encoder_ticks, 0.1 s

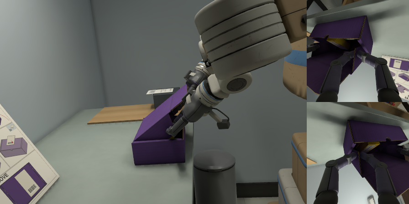R joints 80 35 -96 121 -36 -44 42, 444 -64 90, 58 48 -65, -42 87 27, 6, tips 0 -11 144, 0 12 146. L joints 82 43 -101 133 -40 -56 55, 425 130 92, 67 -36 -64, 23 93 -28, 0, tips 0 4 143, 0 -8 146. Torso joints 442. Base. Camera 280 827 344, 25 -94 -24, -97 -23 -11
2961,2450,952,3429,1635,1544,2522,6,0,-11,144,0,12,146,2983,2538,902,3556,1597,1412,2669,0,0,4,143,0,-8,146,442,0,0,2048

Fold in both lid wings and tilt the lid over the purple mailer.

2961,2450,952,3428,1636,1545,2521,7,0,-12,144,0,12,146,2982,2540,902,3555,1600,1417,2663,0,0,-19,129,0,35,111,442,0,0,2048
